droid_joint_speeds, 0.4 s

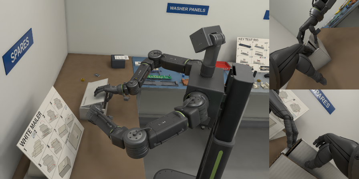R joints 87 24 -105 106 3 -65 100, 595 27 916, 58 17 -80, 76 22 61, 59, tips 12 4 104, 18 76 105, 3 75 105, -10 76 102, -23 77 91. L joints 70 53 -80 90 123 -39 -57, 560 135 875, 14 -34 -93, -32 87 -37, 81, tips 13 10 103, 18 -90 104, 3 -89 105, -11 -90 102, -24 -88 86. Torso joints 642. Base. Camera 122 1147 1709, 21 -83 -51, -95 -29 8

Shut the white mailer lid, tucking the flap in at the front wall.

[0.28, -0.05, 0.01, -0.09, 1.05, 0.13, -0.43, 0.29, 0.000, 0.000, 0.000, 0.000, 0.000, 0.000, 0.000, 0.000, 0.000, 0.000, 0.000, 0.000, 0.000, 0.000, 0.000, 0.01, 0.01, 0.00, 0.01, 0.00, 0.00, 0.01, 0.10, 0.000, 0.000, 0.000, 0.000, 0.000, 0.000, -0.001, -0.003, 0.000, 0.000, 0.000, 0.000, 0.000, 0.000, 0.000, -0.003, 0.000, 0.000, 0.000]
